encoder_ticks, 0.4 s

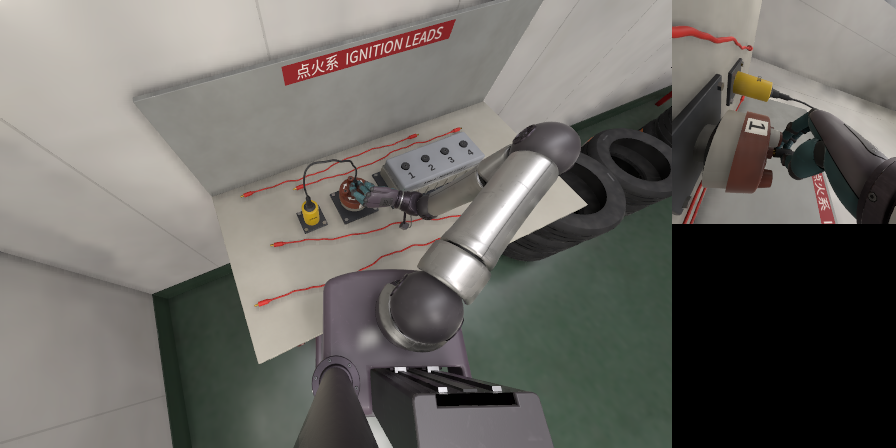R joints 42 75 19 105 -110 -73 -61, 479 73 123, 78 59 -21, -52 80 29, 4, tips 5 39 121, 23 54 125, 6 62 126, -11 43 56, -22 42 51. Torso joints 824. Base. Camera 0 152 838, 43 -1 -90, -2 -100 0
2524,2902,2266,3239,795,1215,1349,4,5,39,121,23,54,125,6,62,126,-11,43,56,-22,42,51,824,0,0,2048

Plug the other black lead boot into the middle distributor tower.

2539,2955,2270,3205,779,1183,1295,0,24,87,86,17,27,108,4,30,107,-11,43,56,-22,42,51,823,0,0,2048
